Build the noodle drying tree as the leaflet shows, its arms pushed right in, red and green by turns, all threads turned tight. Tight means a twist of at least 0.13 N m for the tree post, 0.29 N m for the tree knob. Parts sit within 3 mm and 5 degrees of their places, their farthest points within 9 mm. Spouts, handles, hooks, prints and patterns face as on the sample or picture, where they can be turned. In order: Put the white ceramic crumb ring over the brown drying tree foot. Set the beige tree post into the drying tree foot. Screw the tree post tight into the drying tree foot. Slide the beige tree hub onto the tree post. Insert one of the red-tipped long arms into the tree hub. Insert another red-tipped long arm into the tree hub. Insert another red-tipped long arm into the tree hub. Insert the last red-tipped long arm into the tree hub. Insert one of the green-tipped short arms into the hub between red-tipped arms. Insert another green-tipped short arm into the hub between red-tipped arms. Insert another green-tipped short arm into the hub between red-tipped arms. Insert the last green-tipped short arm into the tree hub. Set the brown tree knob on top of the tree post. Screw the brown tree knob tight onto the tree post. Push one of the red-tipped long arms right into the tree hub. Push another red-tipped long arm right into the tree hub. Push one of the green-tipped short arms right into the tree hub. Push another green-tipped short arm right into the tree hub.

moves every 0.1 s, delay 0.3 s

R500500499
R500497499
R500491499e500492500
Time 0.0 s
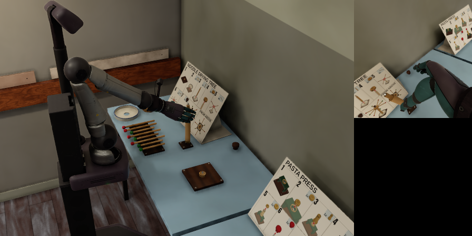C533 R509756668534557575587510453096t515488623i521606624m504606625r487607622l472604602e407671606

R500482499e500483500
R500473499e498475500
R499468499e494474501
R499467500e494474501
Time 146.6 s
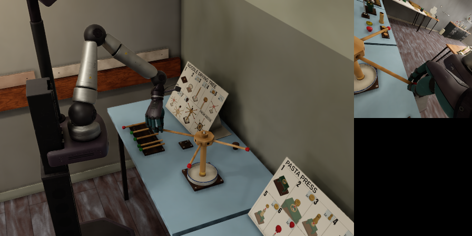C533 R483772652516599494465500406007t514536626i522556626m503561625r488547617l472566609e412668683

R511500493
R516500492
R517500492t498505498m501499500r500504502
R513499494t498507496m501498500r501507502
R507499496t498508496m501497501r501509503
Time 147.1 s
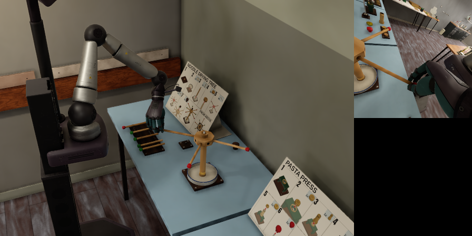C533 R484772651516599494465500406007t514536626i522556626m503561625r488547617l472566609e413668683

R503499498t499511495m501495500r501509503
R502500499t499514494m501493499r500510504
R501500499t499517494m500492497
R499500500
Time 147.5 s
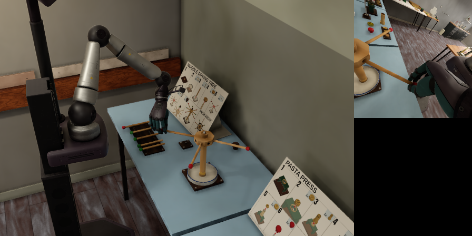C533 R488772650515599494465500406008t514536624i522557626m504561627r489549617l472566609e416669684

hold
R498499500500500500500t498505500m499499498
Rt499508500m499500498
Rm499501498
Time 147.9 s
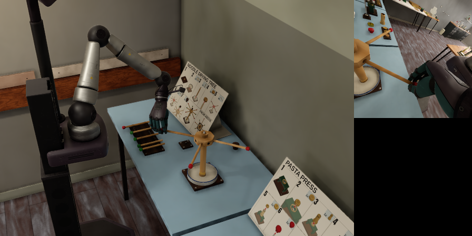C533 R488772650516599494465500406007t514537624i522557626m504561627r489558621l472566609e416669684

R499500499t500514497m500499498
Rt500518495m500497498
R500500498500502500500t499514495m501494498
R500500498500506500500
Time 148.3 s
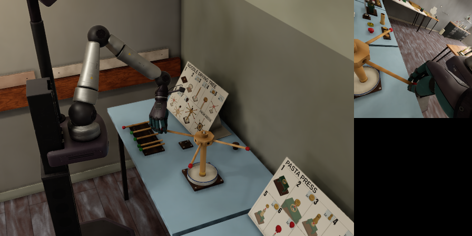C533 R488772650516599494465500406008t513535626i522556626m503562625r489559621l472566609e416669684

R502500498500509500500t498502498m501497501
R503500498500510500500t497501498m501495501
R504499498501508500500t497501497m501493500
Rt499506497m501493499
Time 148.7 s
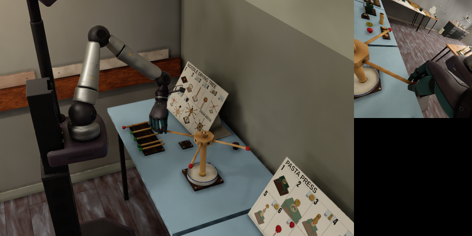C533 R488772650516599493463500407007t513537626i522557626m504562625r489559621l472566609e416669684

R500499498500500500500t502513496i499494498m500495497
R498500499500494500500t505521495i499494498m499499498
R496500499500490500500
R495500500500489500500
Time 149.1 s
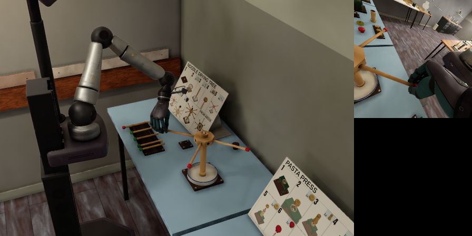C533 R489772650515599492454500411008t509532624i522552625m505558626r489559621l472566609e419671685

R495499500500490500500t503509499m500500499r500501500
Rt504512498m500499498r500502501
Rt504516497m501499498
Rt505520494m501498498
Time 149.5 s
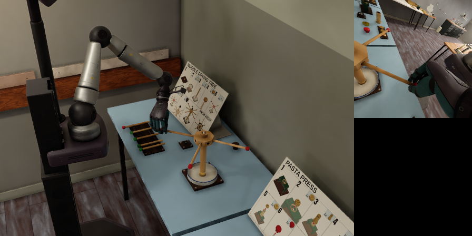C533 R488772650515599493461500408007t511536625i522555626m504560626r489559621l472566609e417670684

Rt504519494m501496498r500501500
Rt503514495m500494498
R498500497500499500500
R496500488500494500500
